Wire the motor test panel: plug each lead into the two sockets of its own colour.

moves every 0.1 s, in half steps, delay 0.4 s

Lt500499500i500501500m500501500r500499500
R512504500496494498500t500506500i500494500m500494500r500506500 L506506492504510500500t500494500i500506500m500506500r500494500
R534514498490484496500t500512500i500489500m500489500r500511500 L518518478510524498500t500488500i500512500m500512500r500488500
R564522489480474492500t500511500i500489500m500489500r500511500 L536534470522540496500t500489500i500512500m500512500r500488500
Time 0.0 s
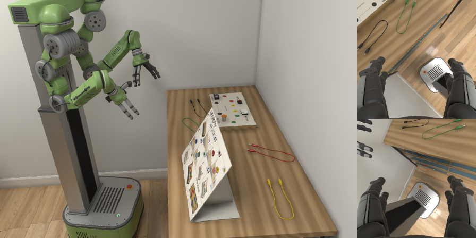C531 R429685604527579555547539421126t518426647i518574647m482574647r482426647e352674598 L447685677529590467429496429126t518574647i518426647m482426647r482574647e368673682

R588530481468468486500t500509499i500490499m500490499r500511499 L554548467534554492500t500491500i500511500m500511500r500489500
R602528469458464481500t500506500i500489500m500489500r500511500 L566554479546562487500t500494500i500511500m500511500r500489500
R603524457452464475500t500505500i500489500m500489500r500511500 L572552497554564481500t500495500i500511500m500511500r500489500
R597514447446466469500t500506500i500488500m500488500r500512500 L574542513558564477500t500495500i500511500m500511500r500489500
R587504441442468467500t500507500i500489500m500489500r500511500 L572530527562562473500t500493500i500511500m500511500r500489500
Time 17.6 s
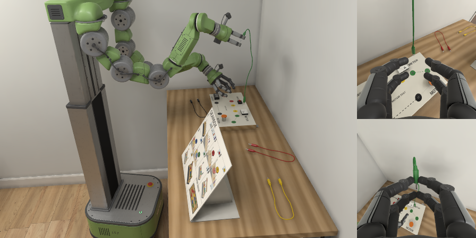C531 R569619633579547538543501410006t518489646i518511646m482505645r482494645e470648602 L562697654568558455445500416034t518525646i518475646m482475646r482525647e444677689

hold
R496508498 L504510496t500506500i500494500m500494500r500506500
R496518498 L512524492t500508500i500492500m500492500r500508500
R498534498 L518538490
R498548500 L522546488498498498500i500496500m500496500
R498562500 L524552488
R496562500 L526550488
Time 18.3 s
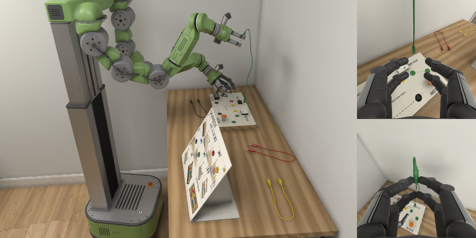C531 R569620633579547538543501410006t518489646i518511646m482505645r482494645e470649602 L563697654568558455445500416036t518526647i518474646m482474646r482526647e444677689

R496558498 L524546488
R496550498 L520542488498500500500
R496538500 L514532492
R498526500 L510522494
R498512500
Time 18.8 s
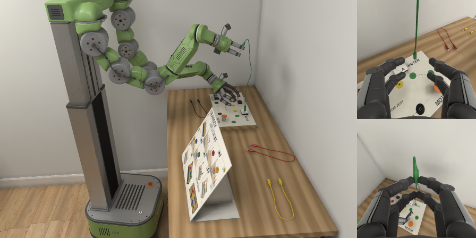C531 R569633633579547538543501410006t518489646i518511646m482505645r482494645e464656602 L569710651569557455446499416050t518533646i518468646m482468646r482533647e449677688

L500500498500500498500
R496498500
hold
hold
hold
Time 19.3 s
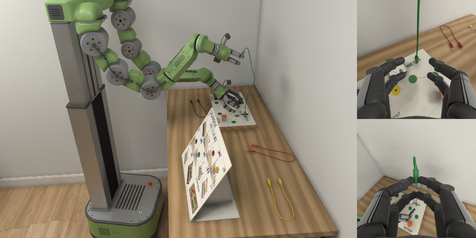C531 R569643633579547538543501410006t518489646i518511646m482505645r482494645e459661601 L573718649569556454446498416050t518533646i518467646m482467646r482533647e453676687

hold
R498496498
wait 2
R496498500
hold
L506500496496500500500t500495500i500505500m500505500r500494500
